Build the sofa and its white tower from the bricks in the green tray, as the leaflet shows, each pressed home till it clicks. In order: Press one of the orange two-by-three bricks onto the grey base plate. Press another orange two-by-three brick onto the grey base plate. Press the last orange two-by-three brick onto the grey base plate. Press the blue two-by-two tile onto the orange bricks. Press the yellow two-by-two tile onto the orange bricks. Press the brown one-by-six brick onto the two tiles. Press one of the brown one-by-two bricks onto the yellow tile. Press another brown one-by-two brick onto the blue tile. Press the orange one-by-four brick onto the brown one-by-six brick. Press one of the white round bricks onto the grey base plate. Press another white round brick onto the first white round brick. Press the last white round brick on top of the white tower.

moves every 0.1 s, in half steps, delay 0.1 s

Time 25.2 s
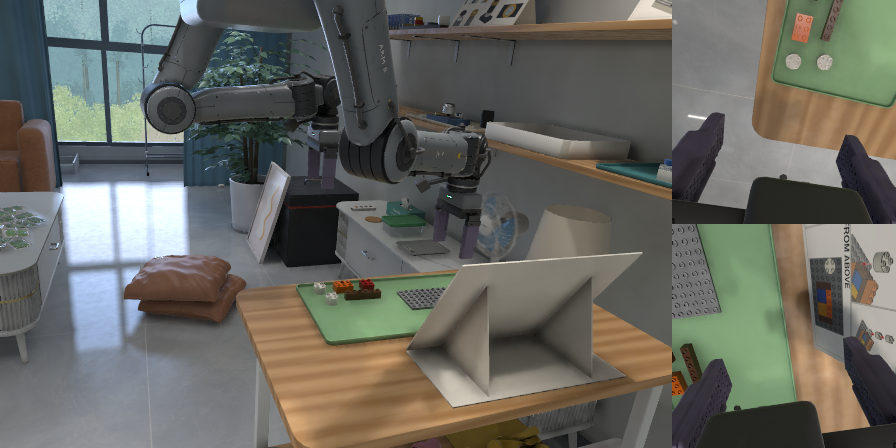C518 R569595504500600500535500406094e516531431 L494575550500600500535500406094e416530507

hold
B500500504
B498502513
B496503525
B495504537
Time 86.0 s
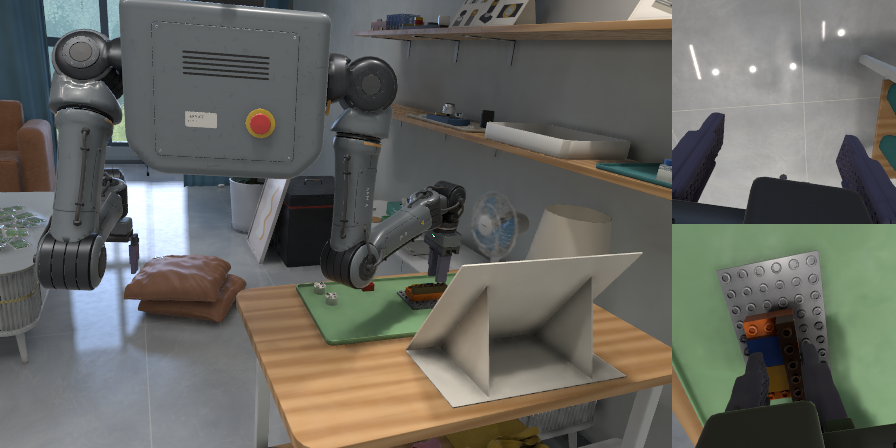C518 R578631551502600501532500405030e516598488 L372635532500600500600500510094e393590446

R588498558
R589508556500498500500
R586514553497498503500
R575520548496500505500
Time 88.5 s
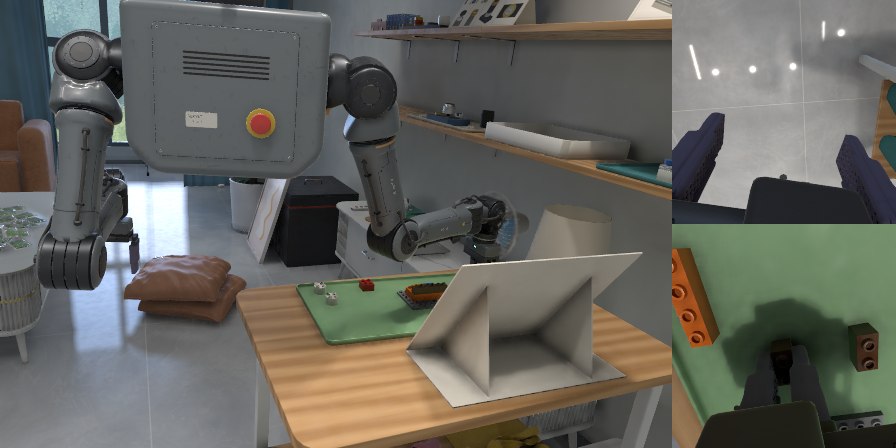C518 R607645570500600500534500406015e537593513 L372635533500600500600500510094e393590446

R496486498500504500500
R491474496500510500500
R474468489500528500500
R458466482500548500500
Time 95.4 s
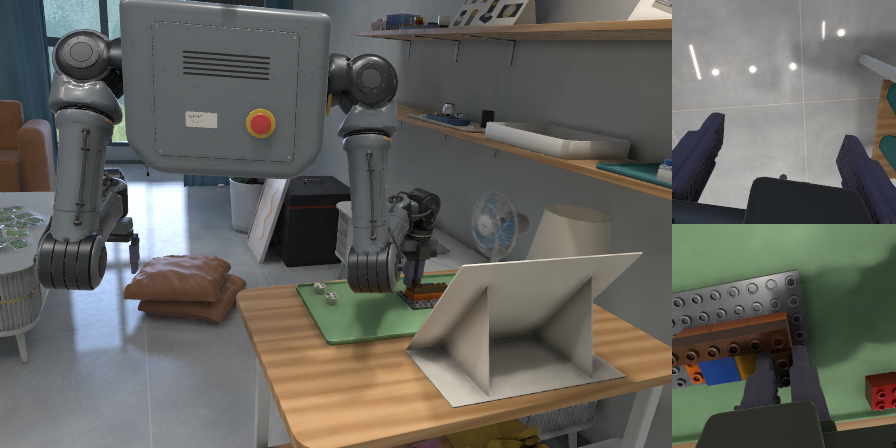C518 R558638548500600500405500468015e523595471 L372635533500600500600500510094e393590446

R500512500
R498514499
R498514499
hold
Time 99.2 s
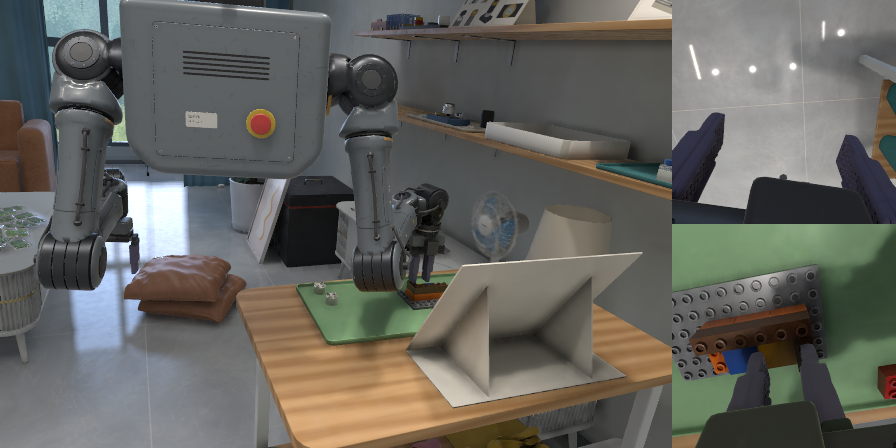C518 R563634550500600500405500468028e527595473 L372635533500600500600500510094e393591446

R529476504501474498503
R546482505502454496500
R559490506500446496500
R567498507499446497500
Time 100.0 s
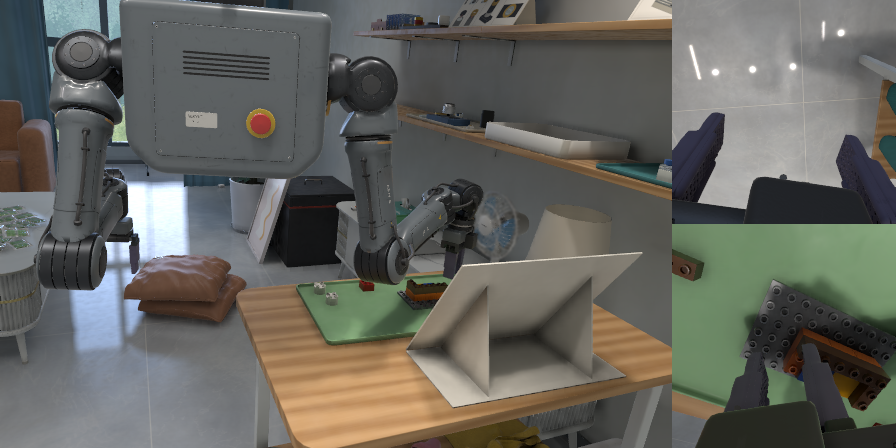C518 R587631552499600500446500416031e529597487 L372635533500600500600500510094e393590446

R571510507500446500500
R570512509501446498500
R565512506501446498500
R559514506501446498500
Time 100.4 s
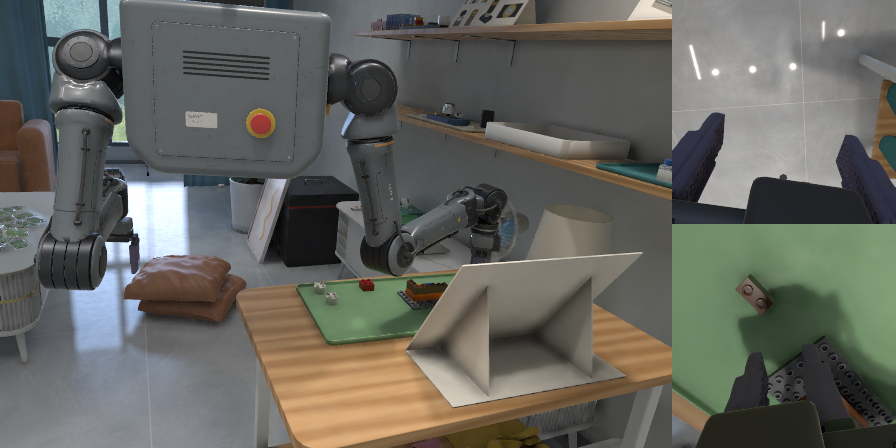C518 R602634554500600499485499401031e533596498 L372635533500600500600500510094e393590446

R548512505502446496500
R537512505502448496500
R525512502501458498500
R513510501499472502500
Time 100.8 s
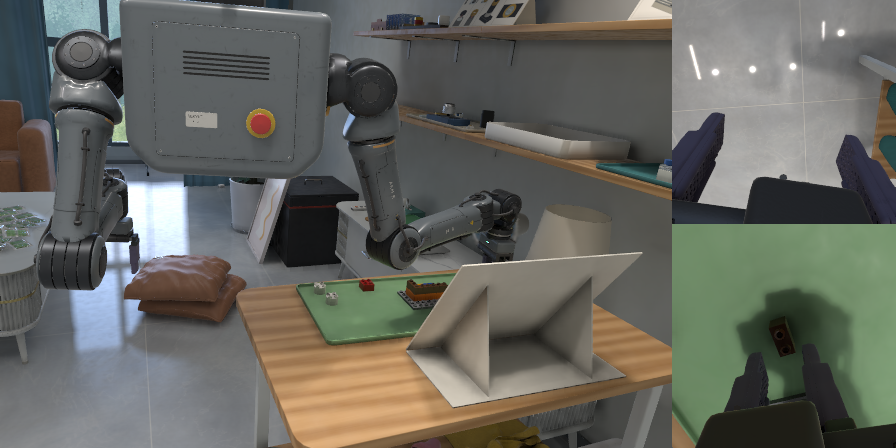C518 R612637555501600500525500403031e537595505 L372635533500600500600500510094e393590446

R504506500499486502500
hold
R500500500
R500500500500500500500
R500502500
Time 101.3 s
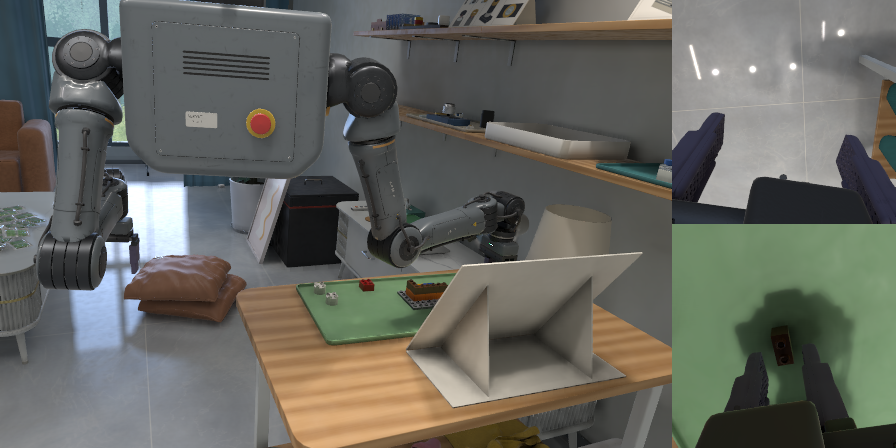C518 R613638555500600500534500406031e538594507 L372635533500600500600500510094e393590446

R499516502
R497532501500498500500
R497534501
R497526501
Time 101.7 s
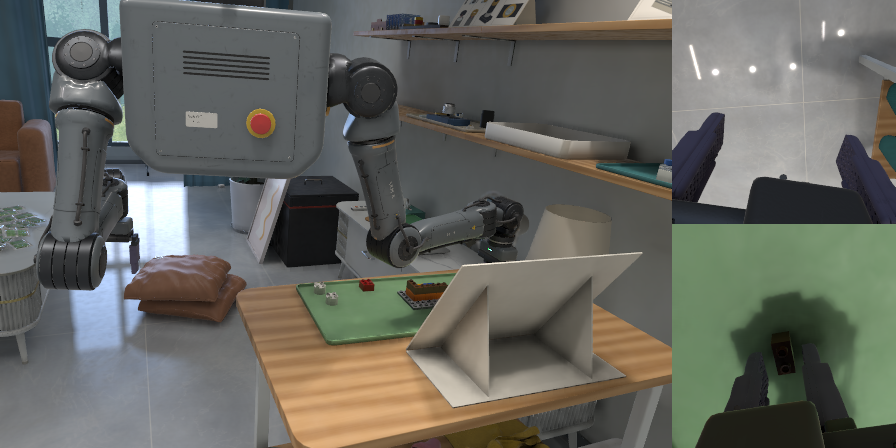C518 R613642555500600500535500406031e537594507 L372635533500600500600500510094e393590446

R500512500
hold
hold
R500500500
R500500500500500500469
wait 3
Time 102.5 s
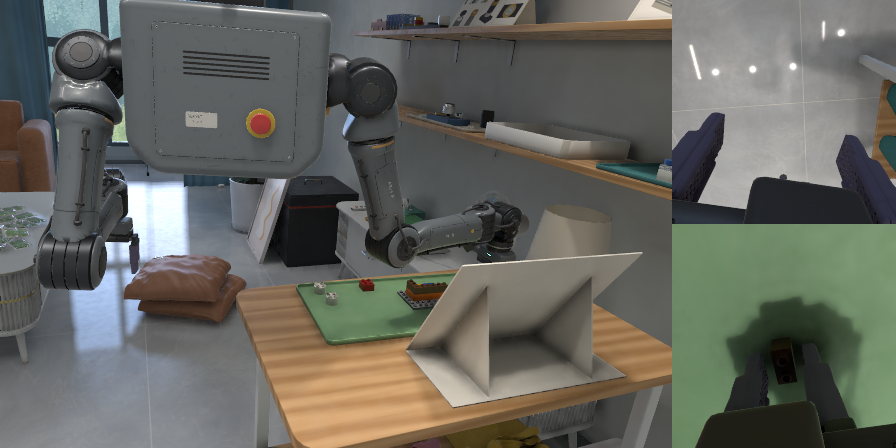C518 R613645555500600500535500406031e536594507 L372635533500600500600500510094e393590446

hold
hold
hold
hold
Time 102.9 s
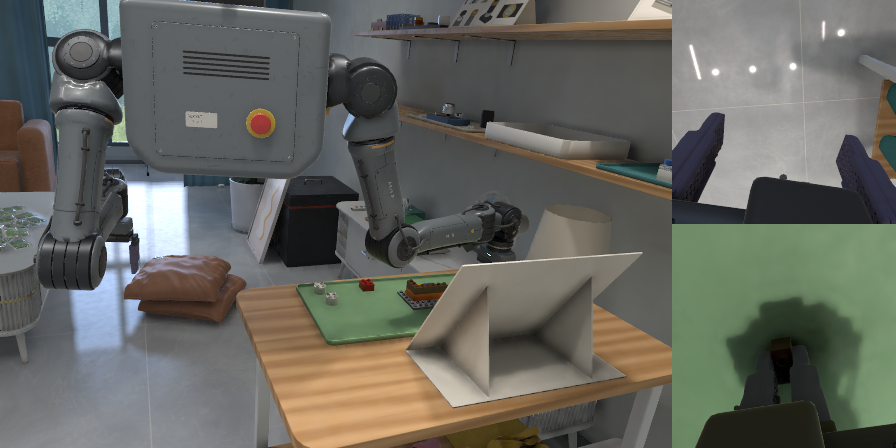C518 R613645555500600500535500406015e536594507 L372635533500600500600500510094e393590446

hold
R500492500500502500500
R496480500500508500500
R487472501500528500500
R478472501500546500500
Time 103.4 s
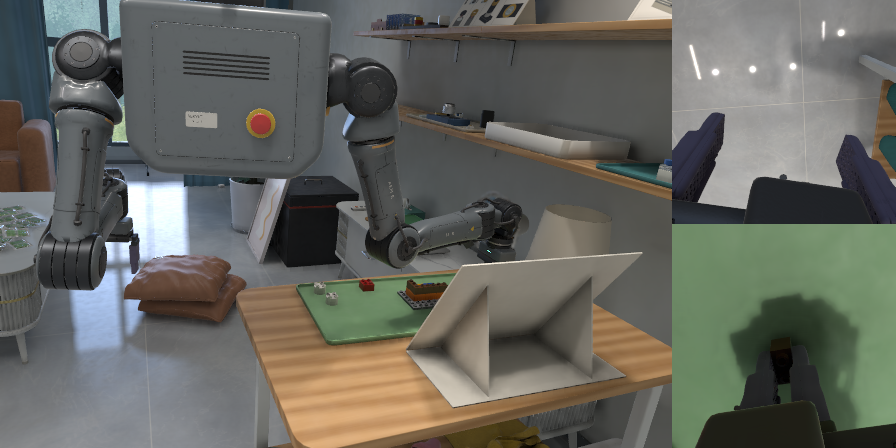C518 R612642555500600500530500405015e536594507 L372635533500600500600500510094e393590446

R465472500500552500500
R457472499500554500500
R450474500499554502500
R445476500499554502500
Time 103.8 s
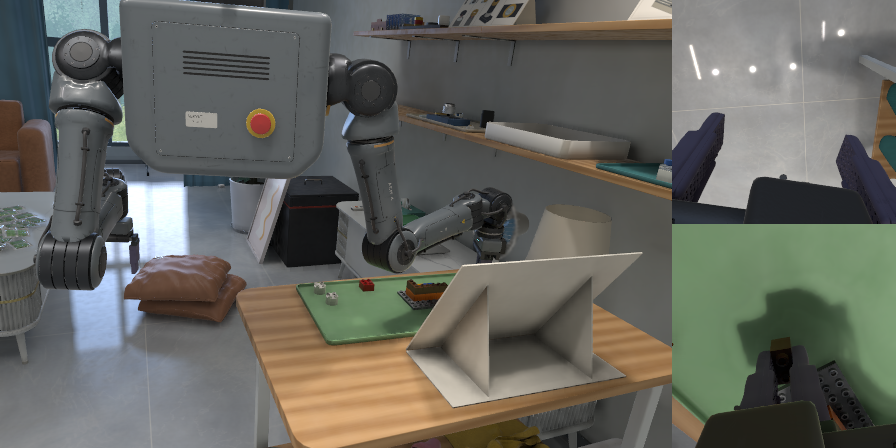C518 R604635555501600500489500401015e534596502 L372635533500600500600500510094e393590446

R443478501500554500500
R443482501500554500500
R444486500500554500500
R445488500503554497500
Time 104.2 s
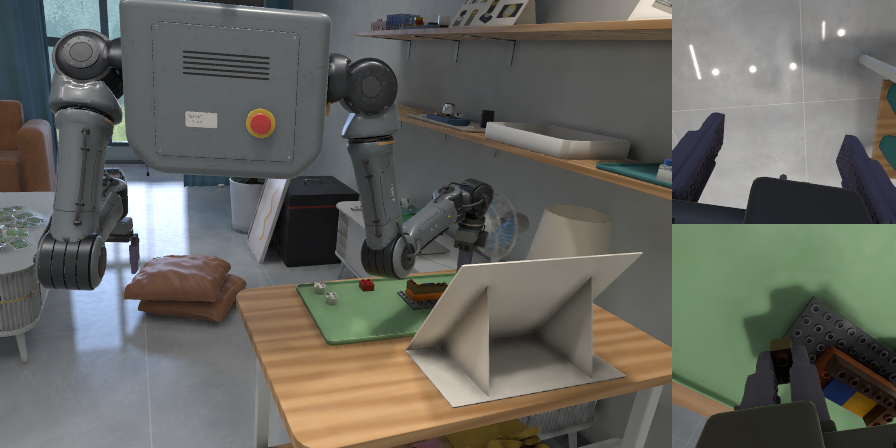C518 R591631555501600500450500414015e533596493 L372635533500600500600500510094e393590446

R452492501503554497500
R456498501503554499500
R467502501503554499500
R476506500502552501500
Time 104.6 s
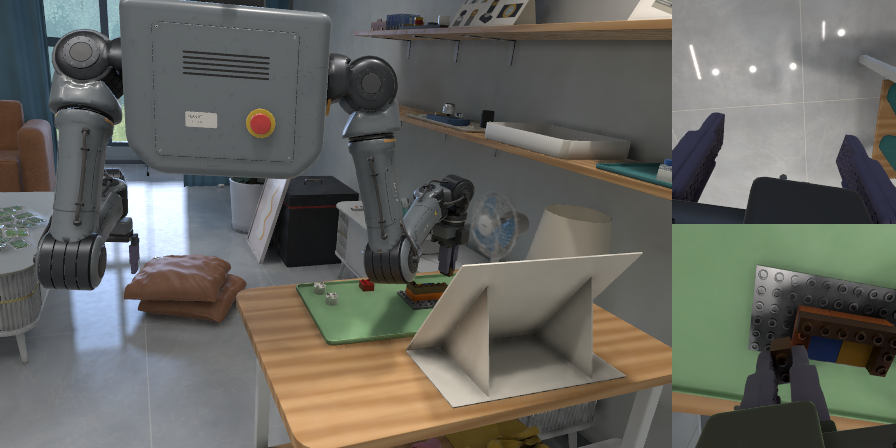C518 R581629556504600501419504442015e533596485 L372635533500600500600500510094e393590446

R485510500500542504500
R493512501497530507500
R497508501498516506500
hold
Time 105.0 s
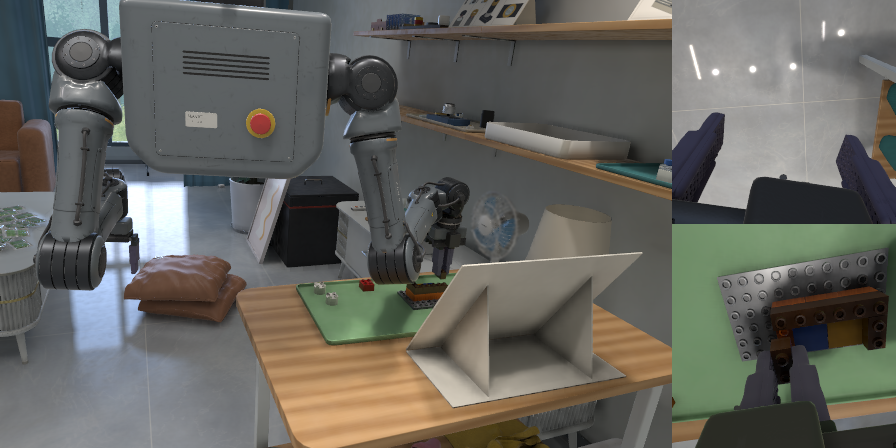C518 R578631556500600500405500467015e535595484 L372635533500600500600500510094e393590446

hold
hold
hold
R501512498
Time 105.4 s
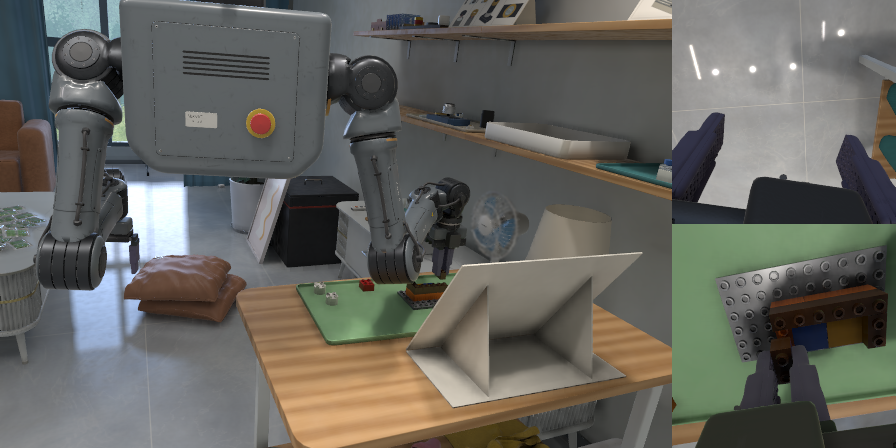C518 R578631556500600500405500468015e535595484 L372635533500600500600500510094e393590446

R499522497
R497522497
R499518497
R501512498
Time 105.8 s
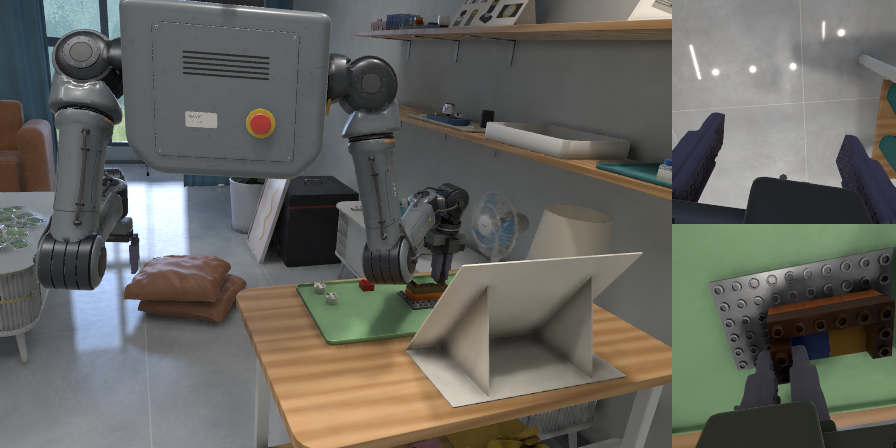C518 R578636555500600500405500468015e532596484 L372635533500600500600500510094e393590446

R500506500
R500504500
hold
hold
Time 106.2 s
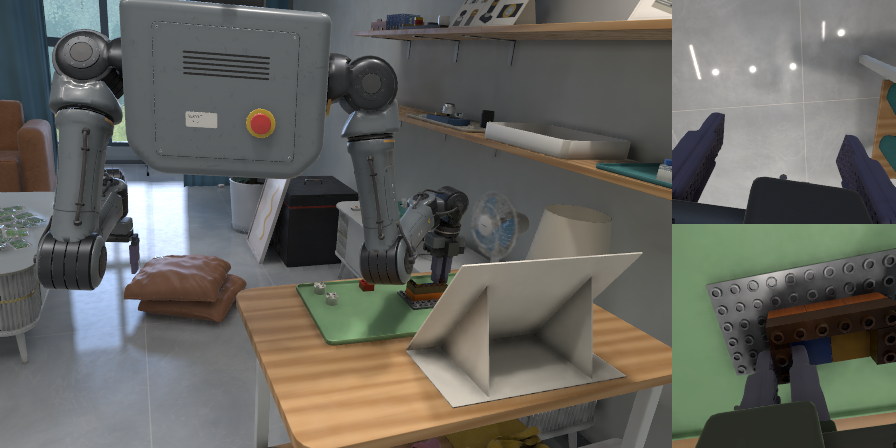C518 R578637555500600500405500468015e531596484 L372635533500600500600500510094e393590446

hold
R500502500
R500504500
R500508500
R500512500
R499514497
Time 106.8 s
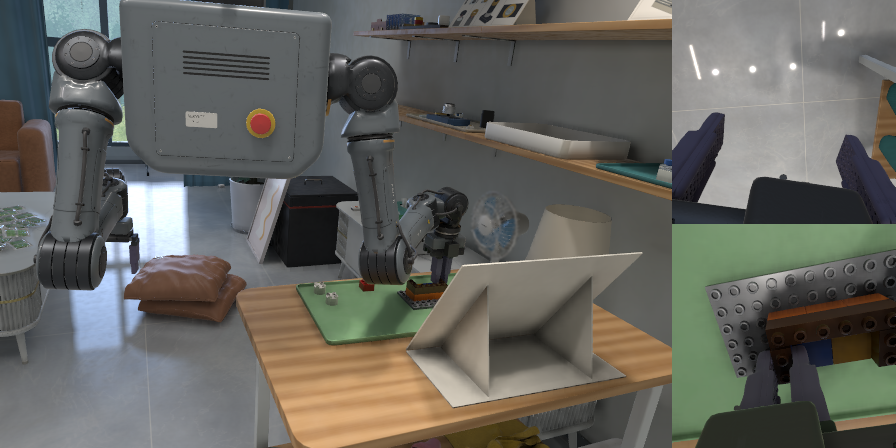C518 R578638555500600500405500468015e530596485 L372635533500600500600500510094e393590446

R499512497
R499514497
R499512497
R499508497
R500502500
hold
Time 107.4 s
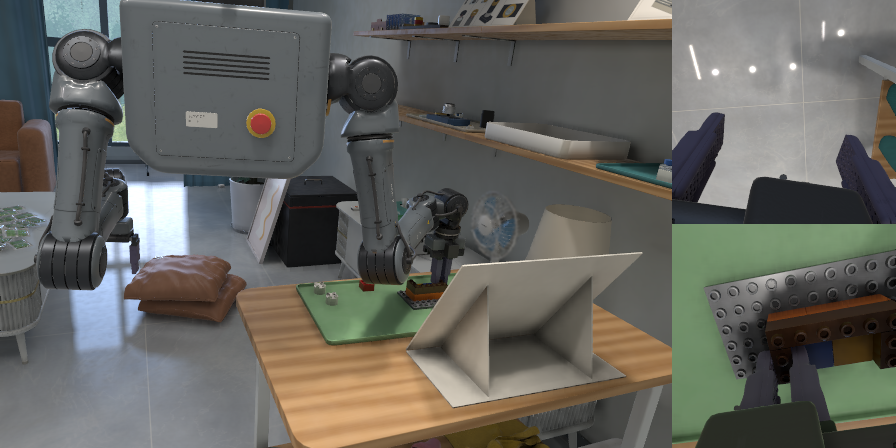C518 R578638555500600500405500468015e530596485 L372635533500600500600500510094e393590446

hold
hold
R500502500500500500515
hold
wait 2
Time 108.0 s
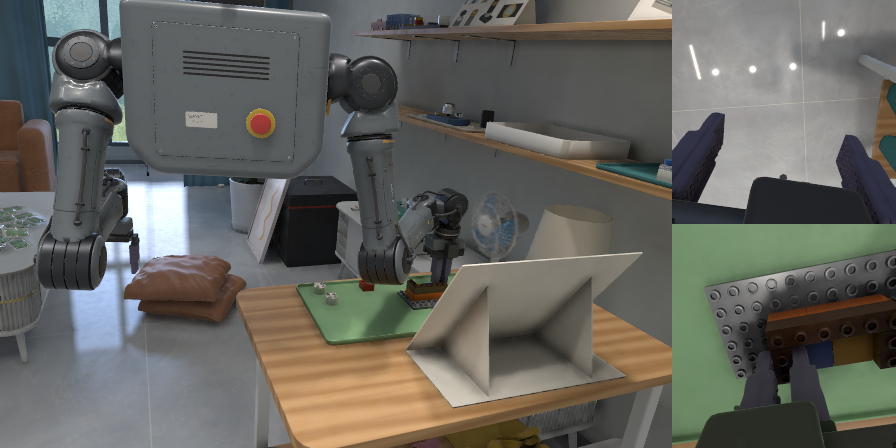C518 R578638555500600500405500468020e530596485 L372635533500600500600500510094e393590446

hold
hold
R500490500
R502476501500496500500
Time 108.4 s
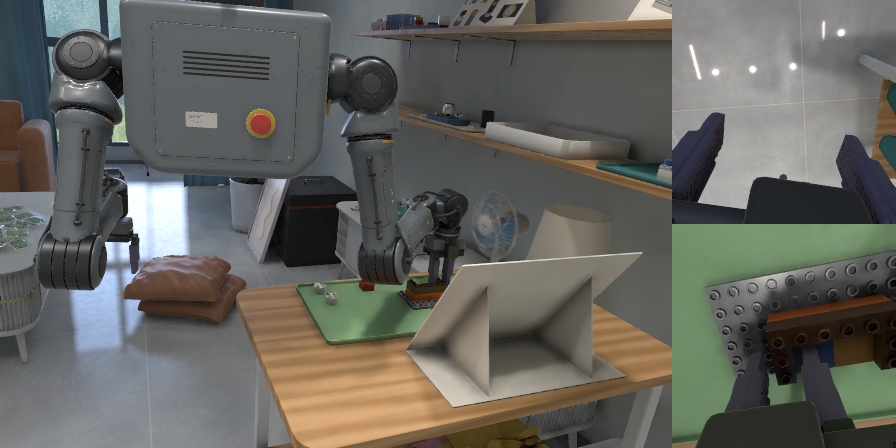C518 R578638555500600500405500468030e530596485 L372635533500600500600500510094e393590446

R508462506501482498500
R516454513501464492500
R531456524501450492500
R547470538500446496500
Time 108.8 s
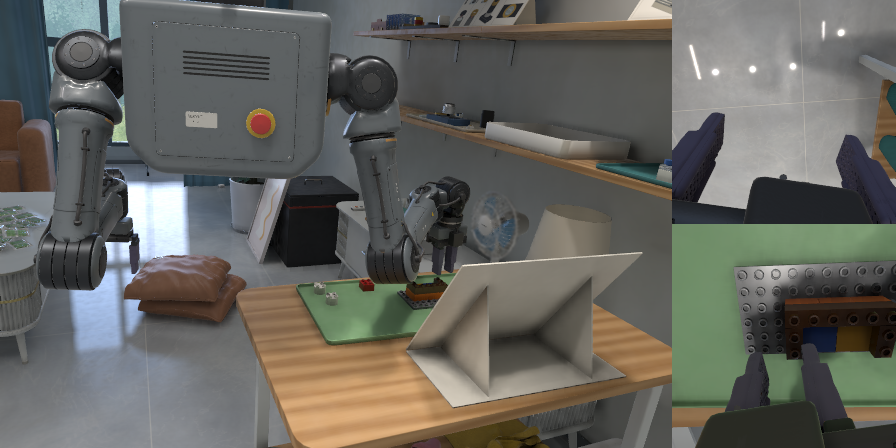C518 R580630557504600501414504450030e534595484 L372635533500600500600500510094e393590446

R557484549497448501500
R563496551498448506500
R563506551498446506500
R560512548498446504500
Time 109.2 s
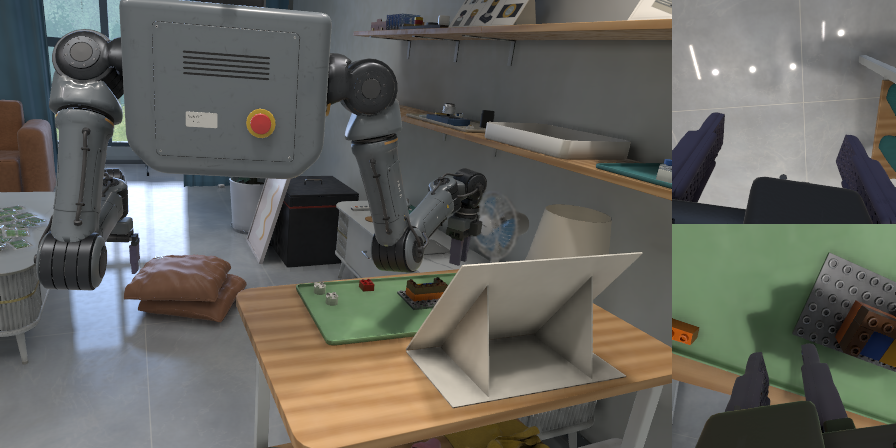C518 R593627568501600501441501419030e538595498 L372635533500600500600500510094e393590446

R560518548499448502500
R561520550500448500500
R558522547501446498500
R555522544501446498500
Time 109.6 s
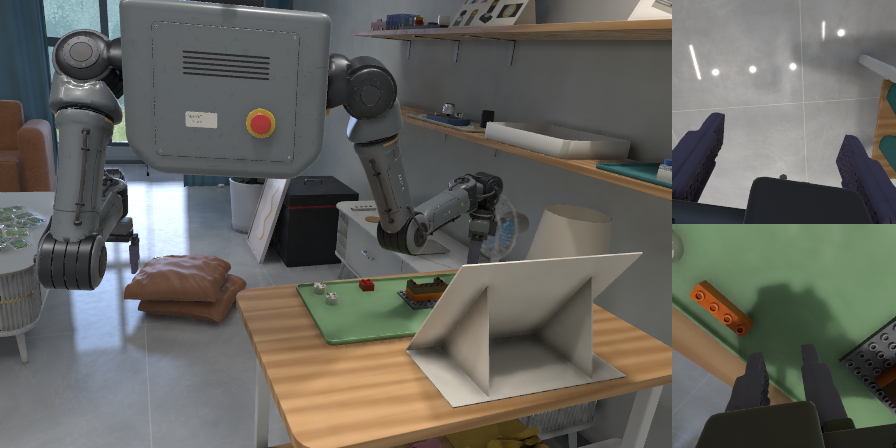C518 R608632580499600500484500401030e544589518 L372635533500600500600500510094e393590446

R549522539501448498500
R538520532501448498500
R527518523501452498500
R519516512501464498500
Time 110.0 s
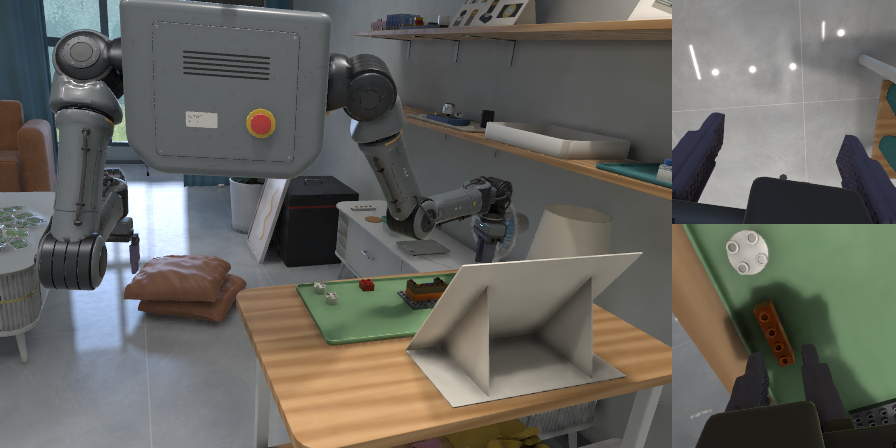C518 R617636587500600500523500403030e550583527 L372635533500600500600500510094e393590446

R508514506500478500500
hold
hold
R500500500501500498500
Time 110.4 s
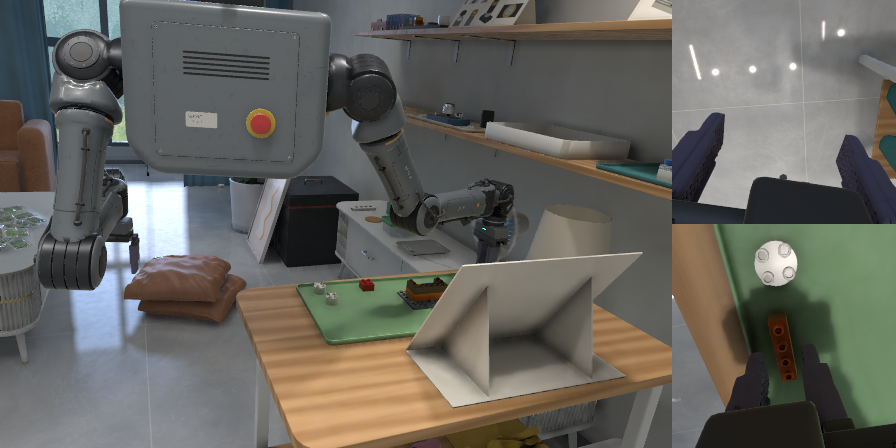C518 R618638588500600500533500406030e551582528 L372635533500600500600500510094e393590446

hold
hold
R500516500
R497532501
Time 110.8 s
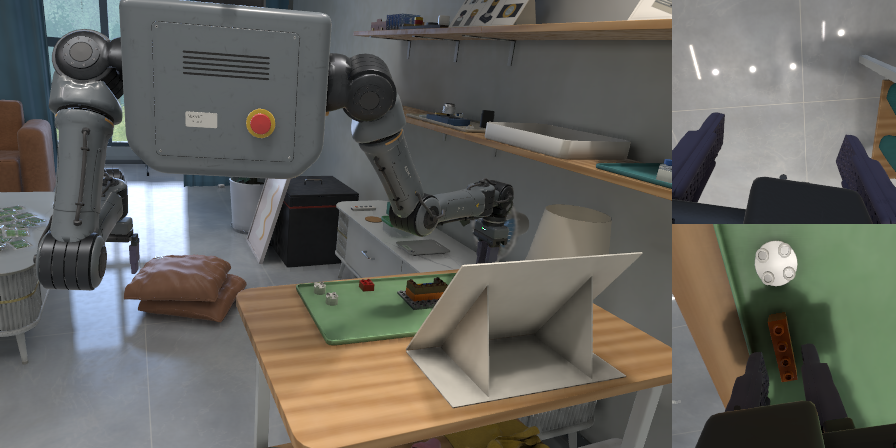C518 R618638588500600500533500406030e550582527 L372635533500600500600500510094e393590446

R496534500
R498526499
R500514500
hold
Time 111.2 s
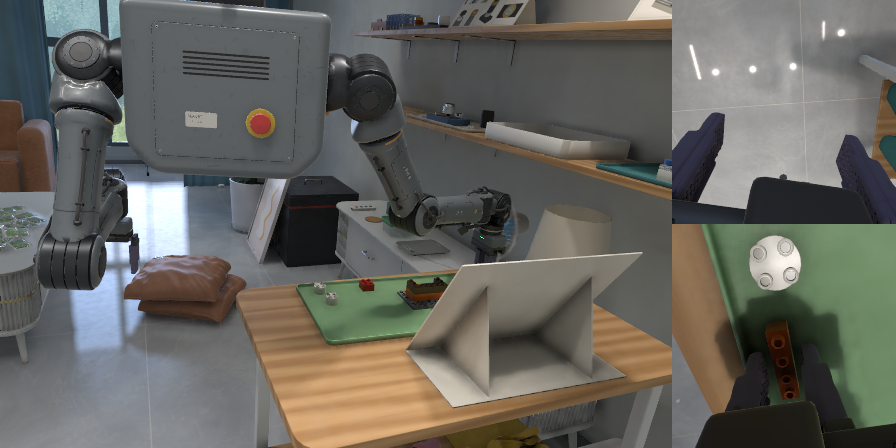C518 R617645588500600500533500406030e550582528 L372635533500600500600500510094e393590446

hold
hold
R500500500500500500470
hold
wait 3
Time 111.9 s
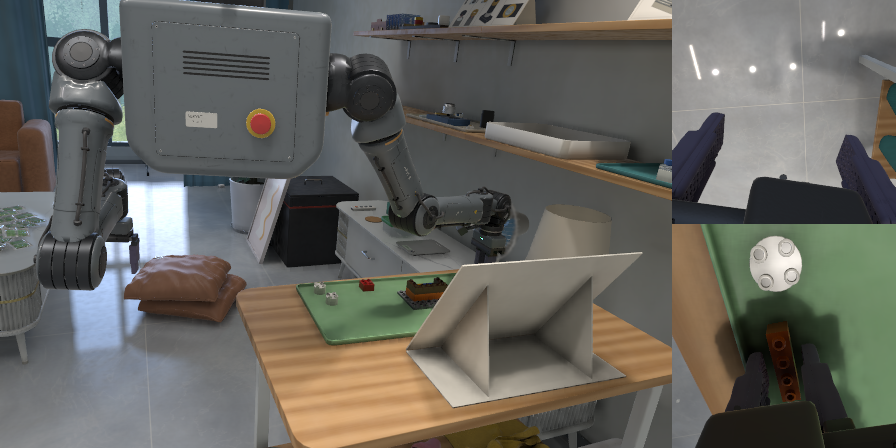C518 R617645588500600500533500406028e550582528 L372635533500600500600500510094e393590446

hold
hold
hold
R497490497
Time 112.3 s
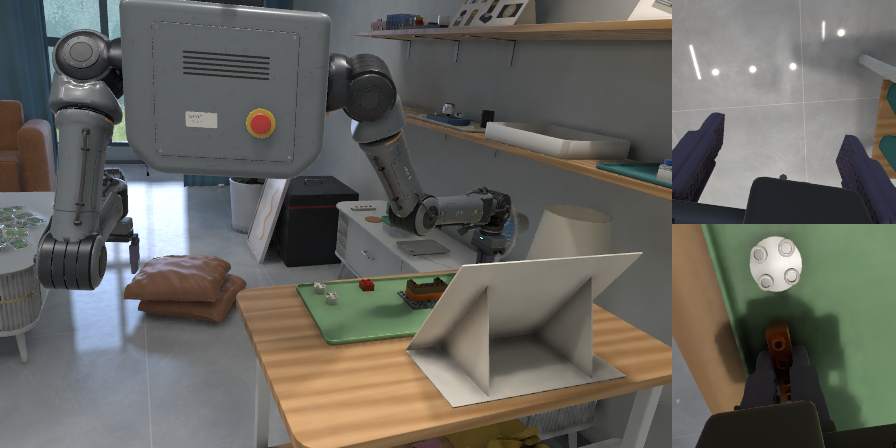C518 R617645588500600500533500406015e550582528 L372635533500600500600500510094e393590446

R491474492
R475466478
R454464460
R439468445
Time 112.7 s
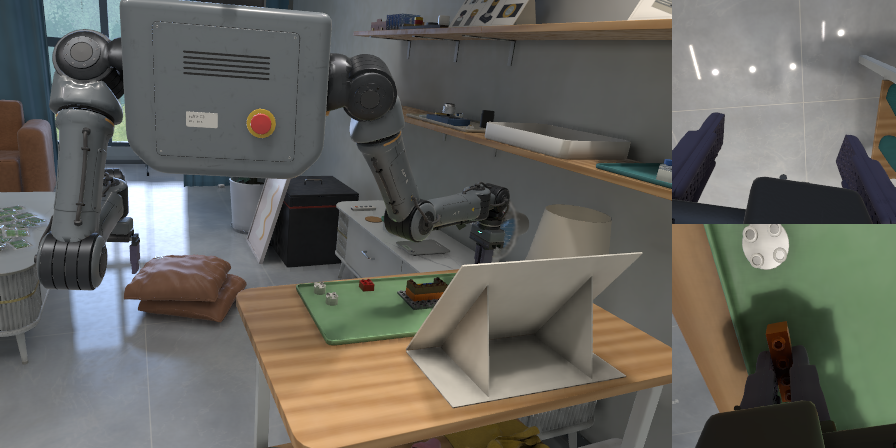C518 R612638583501600500533500406015e545587522 L372635533500600500600500510094e393590446

R431474438
R429478437
R429478437
R427482436
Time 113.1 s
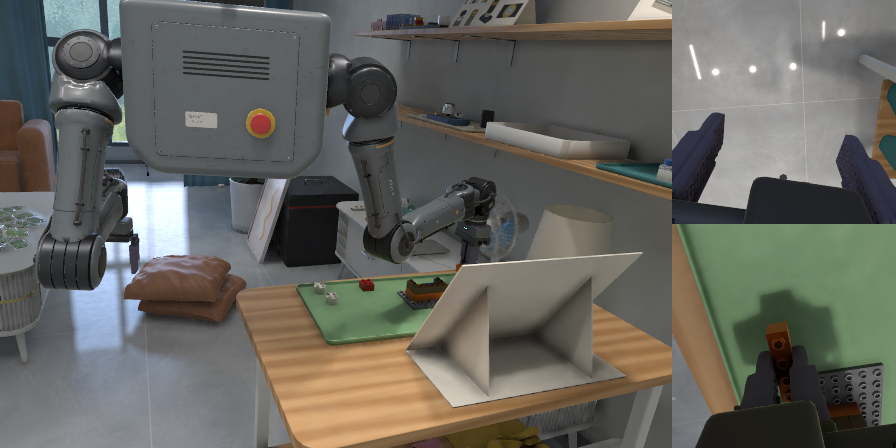C518 R599633571501600501533500406015e535594511 L372635533500600500600500510094e393590446

R426484433
R426488433
R426490435e435508439
R432494440
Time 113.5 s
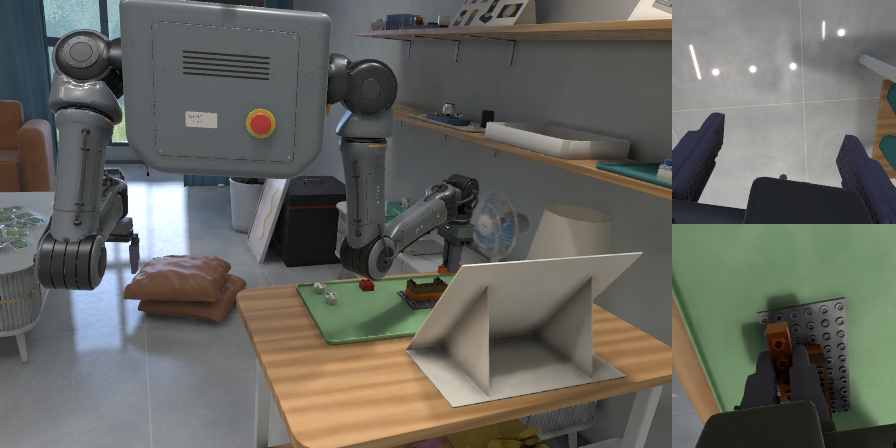C518 R580629555501600500533500406015e518598493 L372635533500600500600500510094e393590446

R442500449
R458506462
R475512476500502500500
R490512489
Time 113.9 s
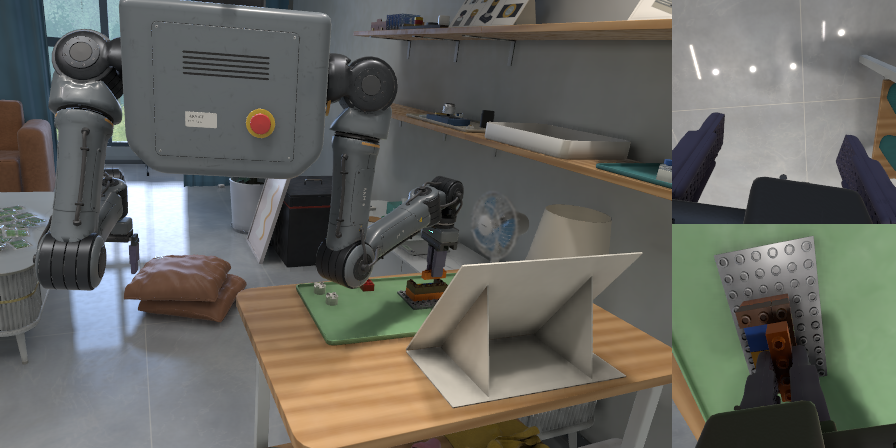C518 R571630546501600500532500405015e509598484 L372635533500600500600500510094e393590446

hold
R500502500
hold
hold
R500506500
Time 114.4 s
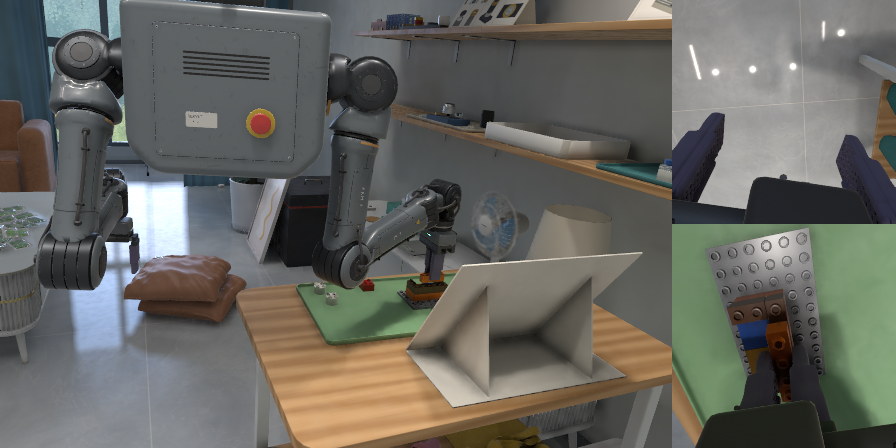C518 R570631546501600500532500405015e508598483 L372635533500600500600500510094e393590446

R500510500
R500510500
R500508500
R500510500
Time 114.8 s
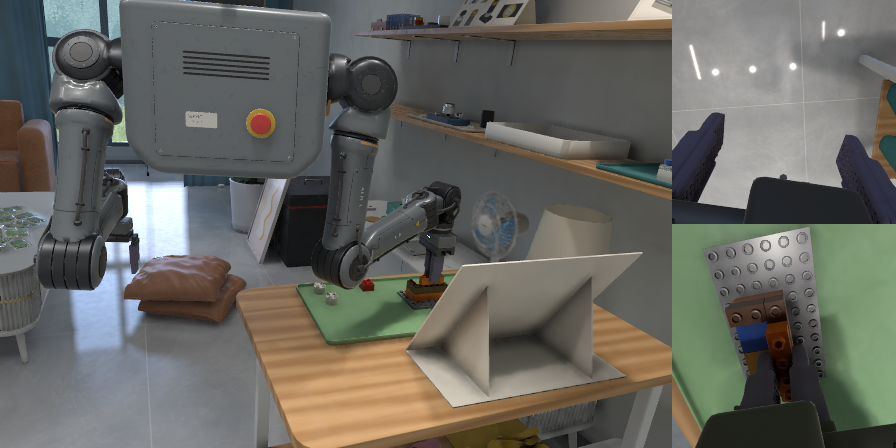C518 R570632546501600500532500405015e508598483 L372635533500600500600500510094e393590446

R498514499
R498520499
R496524498
hold
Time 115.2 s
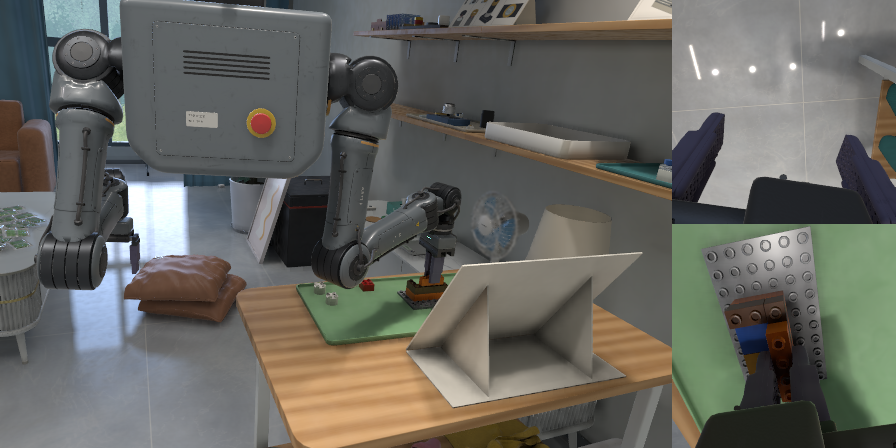C518 R570634546501600500532500405015e507598483 L372635533500600500600500510094e393590446

hold
R498508499
R498502499
hold
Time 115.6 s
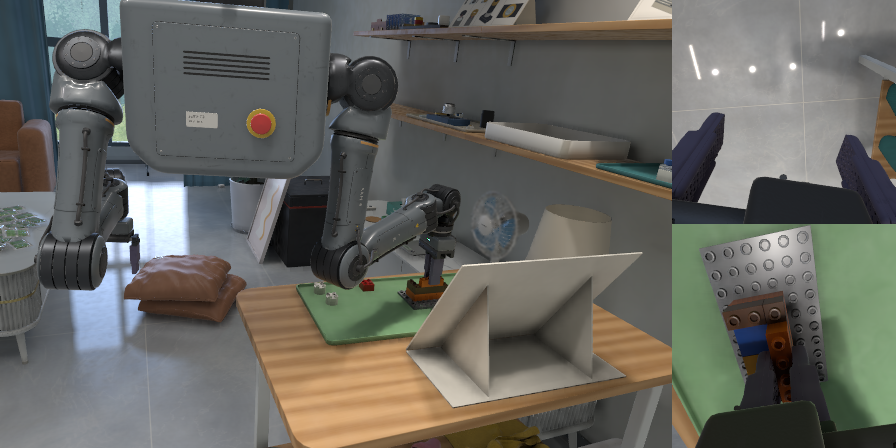C518 R570634546501600500532500405015e507598483 L372635533500600500600500510094e393590446

hold
R500502500500500500531
hold
hold
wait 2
